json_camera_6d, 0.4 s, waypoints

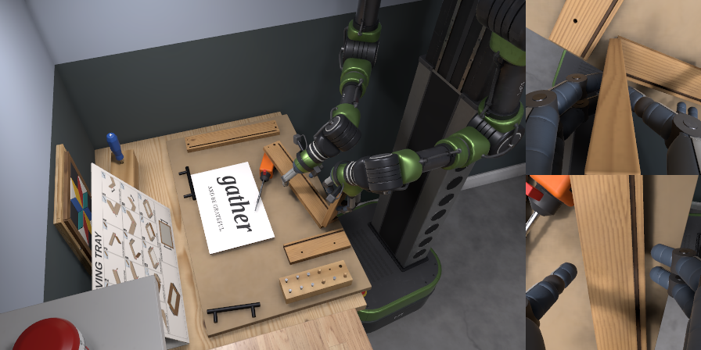R 107 6 1327, -18 39 90, 85 -40 34, 70, tips 0 -44 146, 12 43 147, -12 43 147. L 202 71 1183, -6 54 84, -72 -61 33, 9, tips 0 14 144, 12 -13 146, -12 -11 146. Base. Camera 1951, -3 -64 -77
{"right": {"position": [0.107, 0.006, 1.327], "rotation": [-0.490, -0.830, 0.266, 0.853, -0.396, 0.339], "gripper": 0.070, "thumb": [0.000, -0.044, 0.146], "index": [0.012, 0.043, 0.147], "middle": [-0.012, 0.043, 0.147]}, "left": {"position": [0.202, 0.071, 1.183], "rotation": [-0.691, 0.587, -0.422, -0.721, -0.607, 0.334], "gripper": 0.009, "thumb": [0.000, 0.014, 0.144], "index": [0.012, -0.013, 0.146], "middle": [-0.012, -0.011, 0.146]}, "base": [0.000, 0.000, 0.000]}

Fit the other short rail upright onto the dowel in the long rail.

{"right": {"position": [0.105, 0.011, 1.339], "rotation": [-0.491, -0.830, 0.266, 0.853, -0.395, 0.341], "gripper": 0.072, "thumb": [0.000, -0.045, 0.146], "index": [0.012, 0.044, 0.147], "middle": [-0.012, 0.044, 0.147]}, "left": {"position": [0.201, 0.071, 1.183], "rotation": [-0.692, 0.586, -0.421, -0.719, -0.612, 0.329], "gripper": 0.000, "thumb": [0.000, -0.019, 0.123], "index": [0.012, 0.016, 0.131], "middle": [-0.012, 0.018, 0.129]}, "base": [0.000, 0.000, 0.000]}
